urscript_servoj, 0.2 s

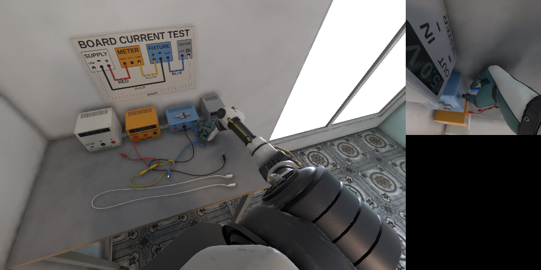R joints 13 39 73 77 -61 134, 540 -419 41, 86 50 -11, -18 9 -98, 8, tips 21 31 125, 16 63 126, 7 46 62, -11 43 56, -22 42 51. Torso joints 435. Base. Head -40 49. Camera 52 -56 685, 50 -42 -75, -64 -77 0
servoj([0.2293, 0.6801, 1.2790, 1.3395, -1.0610, 2.3327])
rq_move(234)
set_thumb([0.021, 0.031, 0.125])
set_index([0.016, 0.063, 0.126])
set_middle([0.007, 0.046, 0.062])
set_ring([-0.011, 0.043, 0.056])
set_little([-0.022, 0.042, 0.051])
set_torso([0.435])
set_base([0.000, 0.000, 0.0000])
set_head([-0.6988, 0.8485])

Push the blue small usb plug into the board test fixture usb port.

servoj([0.2011, 0.6873, 1.3118, 1.3452, -1.0492, 2.3471])
rq_move(244)
set_thumb([0.019, 0.035, 0.124])
set_index([0.016, 0.062, 0.126])
set_base([0.000, 0.000, -0.0002])
